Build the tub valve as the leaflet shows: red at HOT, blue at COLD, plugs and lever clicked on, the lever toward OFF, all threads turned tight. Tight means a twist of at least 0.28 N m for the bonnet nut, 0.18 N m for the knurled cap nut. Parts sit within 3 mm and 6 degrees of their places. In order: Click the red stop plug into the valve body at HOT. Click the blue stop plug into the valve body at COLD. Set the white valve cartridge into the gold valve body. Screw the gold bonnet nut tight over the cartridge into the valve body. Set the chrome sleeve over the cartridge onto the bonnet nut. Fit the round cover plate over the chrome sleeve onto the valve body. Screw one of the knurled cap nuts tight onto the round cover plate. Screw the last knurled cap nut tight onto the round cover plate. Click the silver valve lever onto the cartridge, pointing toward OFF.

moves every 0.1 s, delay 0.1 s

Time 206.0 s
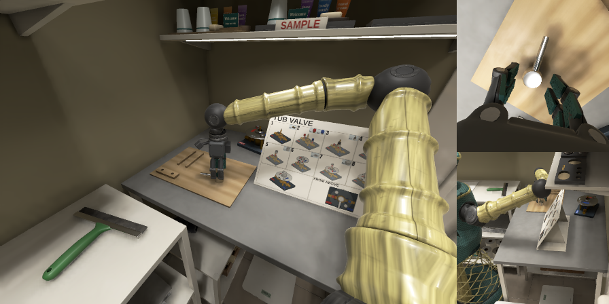C531 R487610393499600500511500599062e600524360 E470531

R500512500
R500510500
R500506500
hold
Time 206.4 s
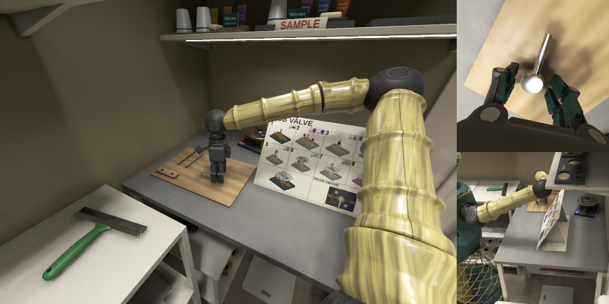C531 R487615393500600500512500599062e599525361 E470531

R500500499
R500500499500500500460
R500500500500500500460
R499500500500500500460
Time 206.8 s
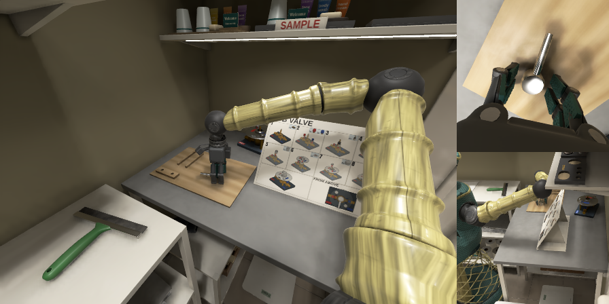C531 R487615393500600500512500599057e599525362 E470531

R500499499500500500460
R500499499500500500490
R499499500500500500490
R499499500500500500490
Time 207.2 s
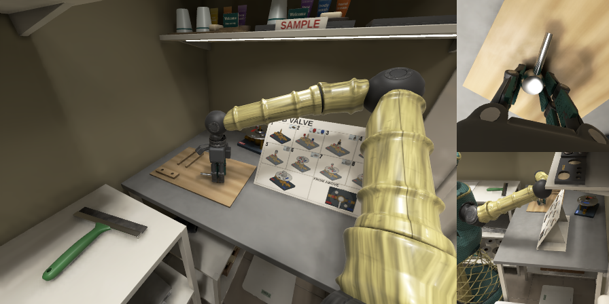C531 R488615393500600500512500599038e599525361 E470531

hold
hold
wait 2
R500495500
R501490501
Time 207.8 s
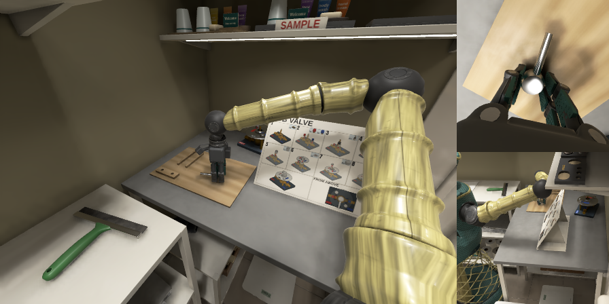C531 R487615393500600500512500599038e599525362 E470531

R504484506500498500500
R509480512500495500500
R515478522500492500500
R521478530500489499500
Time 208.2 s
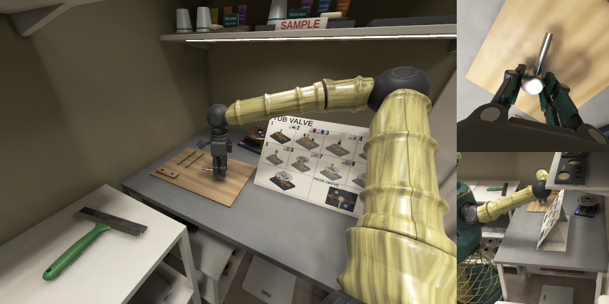C531 R490609396500600500508500600038e602525360 E470531

R525480536500487499500
R527482539500486500500
R528483541501485500500
R529483542501485499500
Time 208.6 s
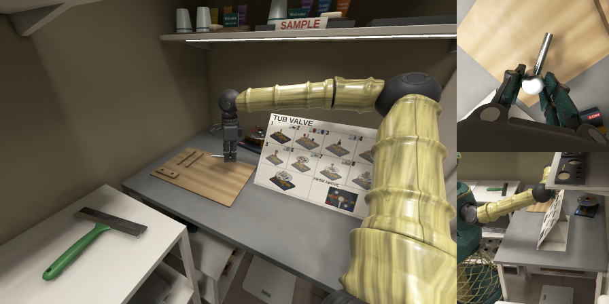C531 R500600412500600500489500599038e607528358 E470531

R529483542501485499500
R528483541501485499500
R528483541501485499500
R528482542500485500500
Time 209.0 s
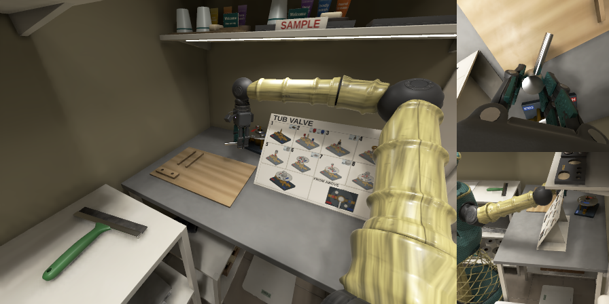C531 R513593430500600500467500594038e610531358 E470531

R528482542500485500500
R529483541501485499500
R528483541501485499500
R527483541501485499500
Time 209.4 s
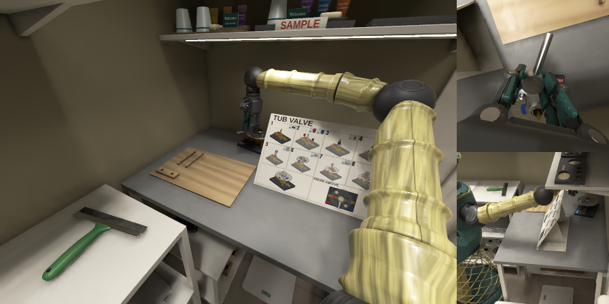C531 R526585449500600500446500584038e607532360 E470531

R525487538501486499500
R522492533501488500500
R516500524501491500500
R510505515501494499500
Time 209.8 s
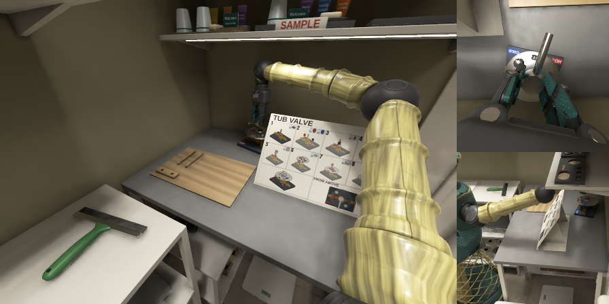C531 R538580466499600499430500571038e602532364 E470531

R504507507501497499500
R500506502
hold
hold
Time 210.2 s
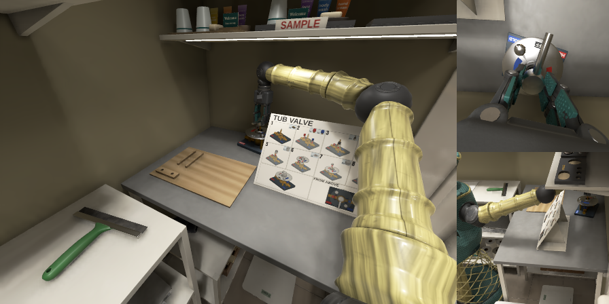C531 R541583470500600500426500567038e600534365 E470531

R499499499
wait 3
R499500499
R499501499
R499503499
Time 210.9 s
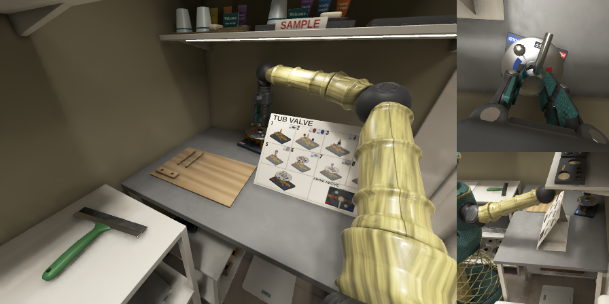C531 R541583470500600500426500567038e600534365 E470531

R499506499
R499508499
R499509499
R499509499
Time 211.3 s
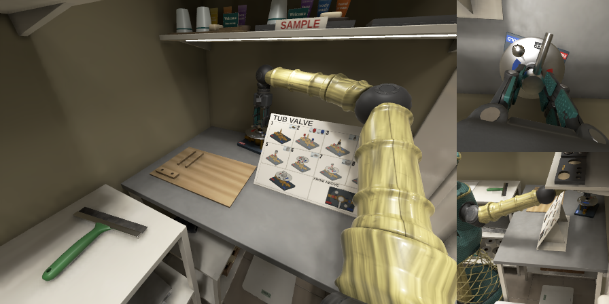C531 R540586470500600501426500567038e601535365 E470531

R499507499
R499504499
R499502499
hold
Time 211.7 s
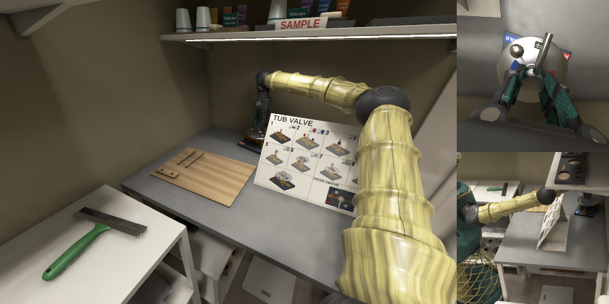C531 R540590470500600500426500567038e601536366 E470531

R499500499
hold
hold
R499501499500499500513
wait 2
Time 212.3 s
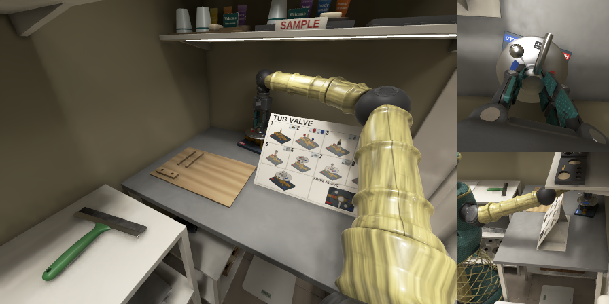C531 R540590470500600500425500566043e601537366 E470531

hold
R500495499
R500488500
R499483500
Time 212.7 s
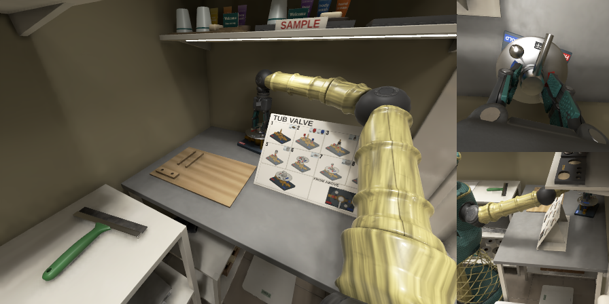C531 R540590470500600500425500566051e601537366 E470531

R499483499
R500487499
hold
hold
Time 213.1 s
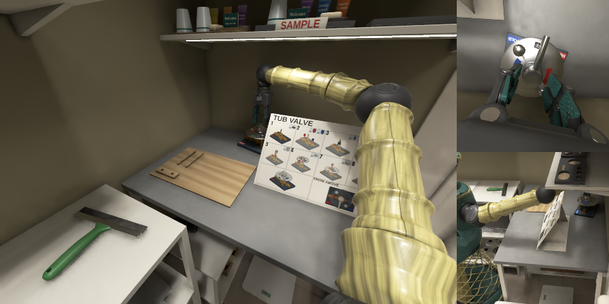C531 R541583470500600501425500566051e600534365 E470531

R499499499500500500460
R499499499500500500460
R499499499500500500460
R499499500500500500463
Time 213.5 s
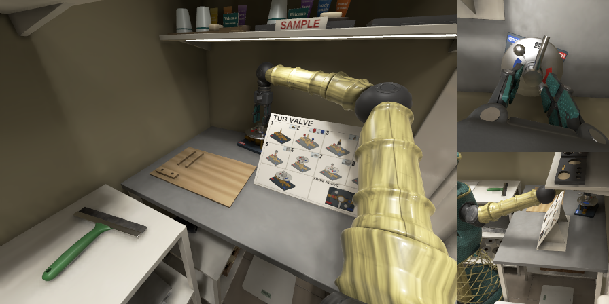C531 R540583470500600500425500566037e600534365 E470531

hold
hold
R499500499
R499502499
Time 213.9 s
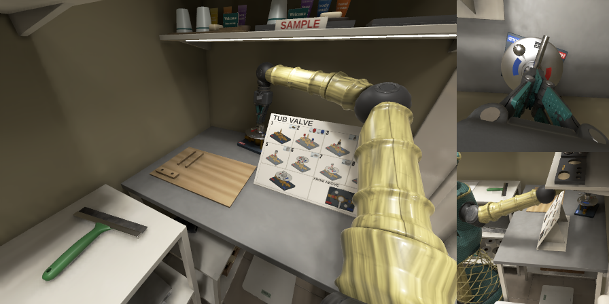C531 R540583470500600500425500566000e600534365 E470531

R500504499
R500506500
R500507500
R499506499
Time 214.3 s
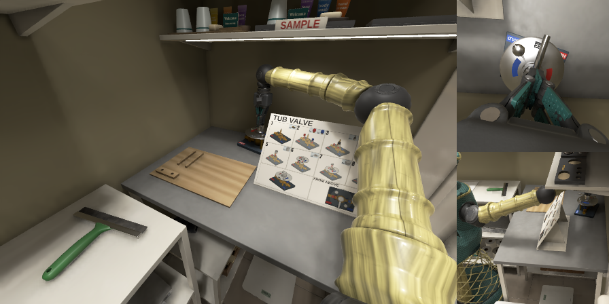C531 R540586470500600500425500566000e600535366 E470531

R500506499
R500507499
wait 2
R500508499
R500510499
R500513500
R500516500
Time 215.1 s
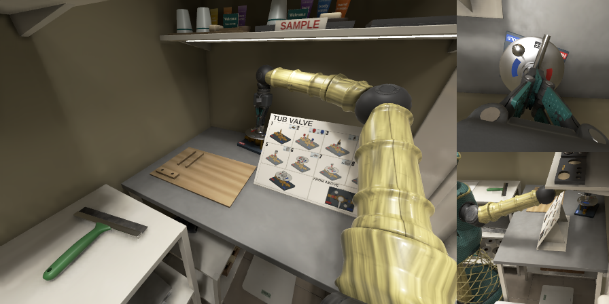C531 R540586471500600501425499566000e601535366 E470531

R500520500
R500523500
R500524500
R500525499
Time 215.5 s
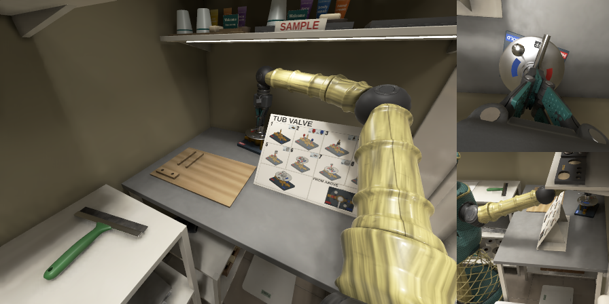C531 R540586471500600502425499566000e601536367 E470531

hold
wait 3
R500523500
R500521500
R500516499
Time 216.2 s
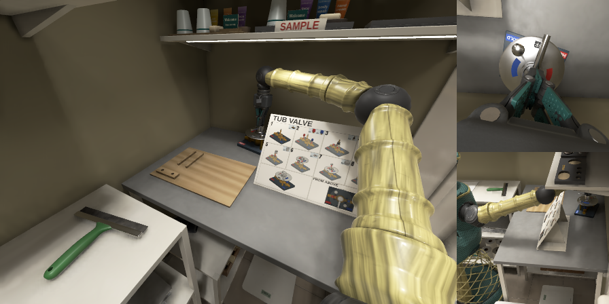C531 R541586471500600502425499566000e601536367 E470531

R500512499
R499509499
R499507499499500500500
hold
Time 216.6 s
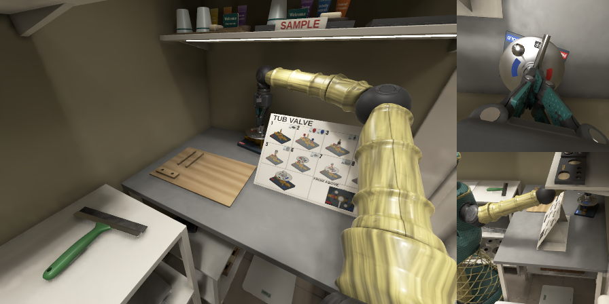C531 R540586470500600501425499566000e601535366 E470531

hold
R499502499
R499496499
R499486499
R500476499500500500540
R499475499500500500540
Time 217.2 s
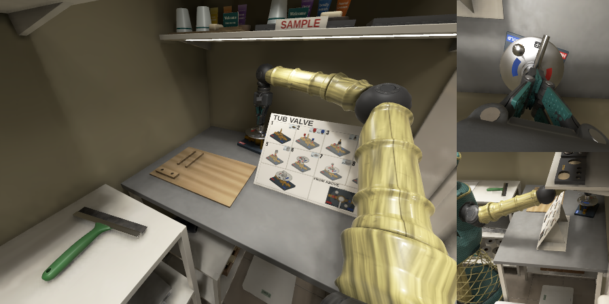C531 R540583470500600501425500566000e600534365 E470531

R499481499500500500540
R500490500500500500540
R500496500500500500540
R499499499500500500540
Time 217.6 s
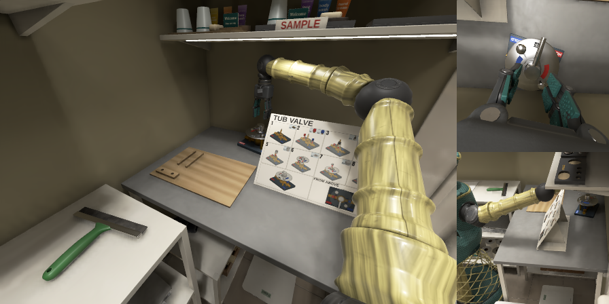C531 R541575470500600501425499566052e599532365 E470531

R499500499500500500540
R499499499500500500525
hold
hold
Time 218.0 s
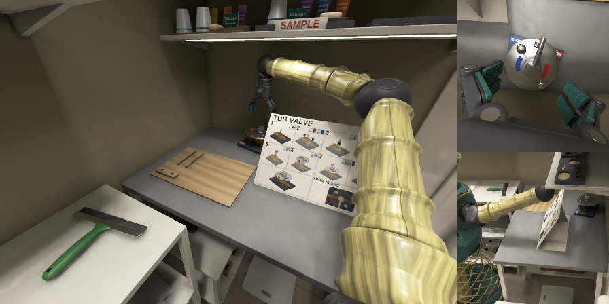C531 R540575470500600500425499566112e599531365 E470531

R500500499
hold
hold
hold
R496499496
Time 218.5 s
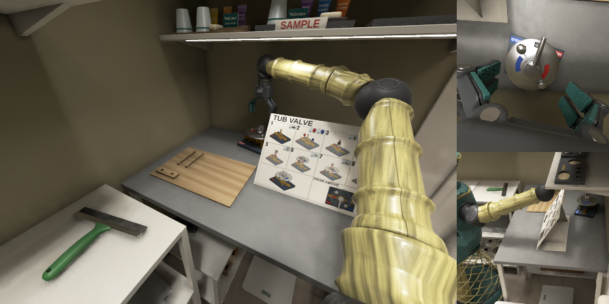C531 R541575470500600500425500566112e599532365 E470531

R492499491
R486499485
R480500479
R475500473
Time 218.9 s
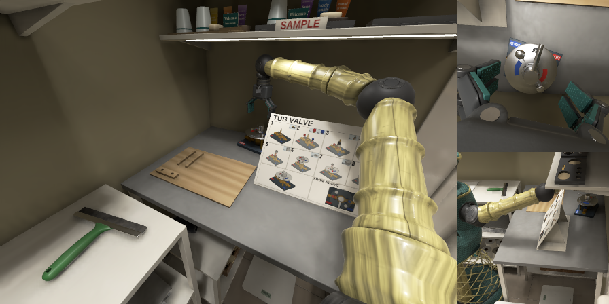C531 R537575467500600501425500566112e600531364 E470531

R472499470
R470499469500500500500
R470499469
R474499472
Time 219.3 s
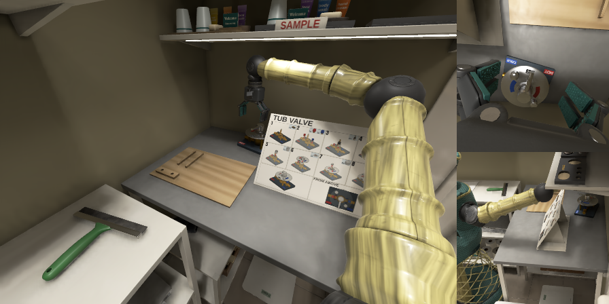C531 R525576454500600501425499566112e603529362 E470531

R478500476
R484500483
R490499489
R495499495
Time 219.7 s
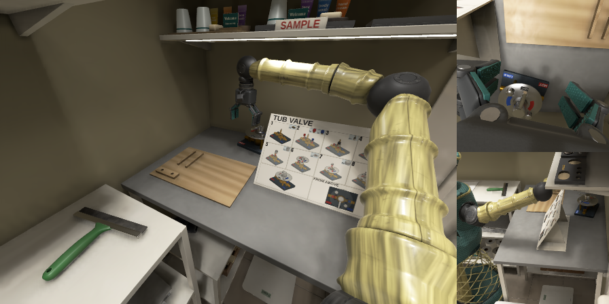C531 R516576444500600501425500566112e603527361 E470531

hold
hold
R500500499
hold
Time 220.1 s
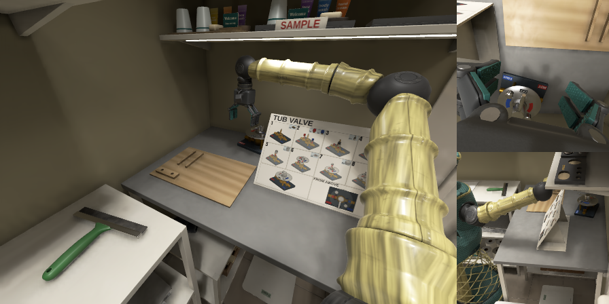C531 R515575443500600501425500566112e603527360 E470531

hold
hold
hold
hold
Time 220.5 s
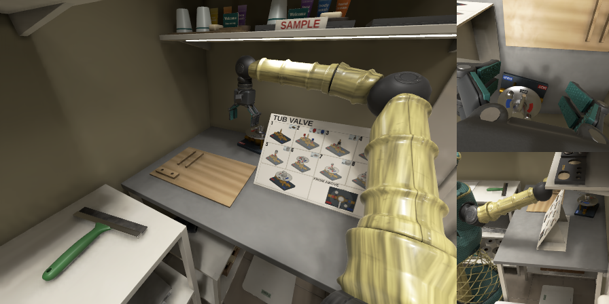C531 R515576443500600501425500566112e603527360 E470531

hold
hold
hold
hold
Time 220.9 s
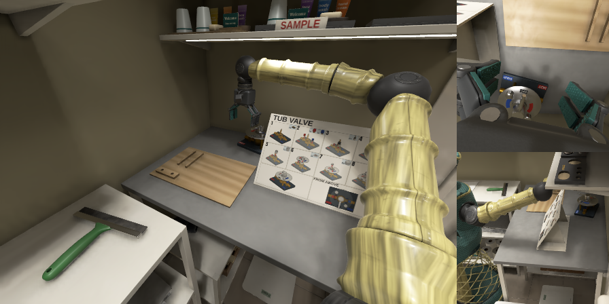C531 R515576443500600501425500566112e603527360 E470531

done
